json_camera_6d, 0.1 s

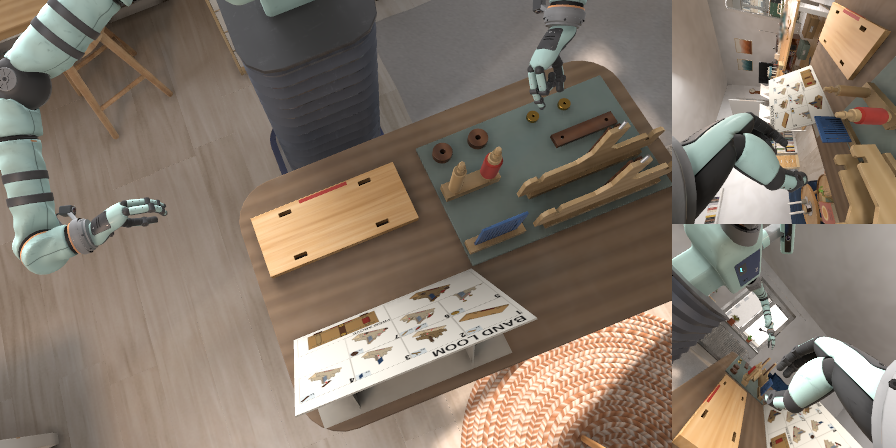R -341 -19 956, 74 -4 67, 58 -47 -67, 30, tips 12 18 104, 18 61 105, 3 61 105. L 388 -234 914, 39 74 55, 72 -62 32, 28, tips 12 -11 105, 12 -67 106, 5 -37 62. Base. Camera 1117, -10 -30 -95
{"right": {"position": [-0.341, -0.019, 0.956], "rotation": [-0.337, -0.884, 0.323, 0.582, -0.466, -0.666], "gripper": 0.030, "thumb": [0.012, 0.018, 0.104], "index": [0.018, 0.061, 0.105], "middle": [0.003, 0.061, 0.105]}, "left": {"position": [0.388, -0.234, 0.914], "rotation": [-0.572, -0.267, 0.775, 0.719, -0.618, 0.318], "gripper": 0.028, "thumb": [0.012, -0.011, 0.105], "index": [0.012, -0.067, 0.106], "middle": [0.005, -0.037, 0.062]}, "base": [0.000, 0.000, 0.000]}

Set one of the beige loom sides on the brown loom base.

{"right": {"position": [-0.341, -0.018, 0.956], "rotation": [-0.354, -0.882, 0.312, 0.586, -0.469, -0.661], "gripper": 0.030, "thumb": [0.013, 0.018, 0.104], "index": [0.018, 0.061, 0.105], "middle": [0.003, 0.061, 0.105]}, "left": {"position": [0.435, -0.252, 0.926], "rotation": [-0.432, -0.282, 0.857, 0.815, -0.529, 0.237], "gripper": 0.039, "thumb": [0.013, -0.001, 0.105], "index": [0.012, -0.078, 0.105], "middle": [0.005, -0.037, 0.063]}, "base": [0.000, 0.000, 0.000]}
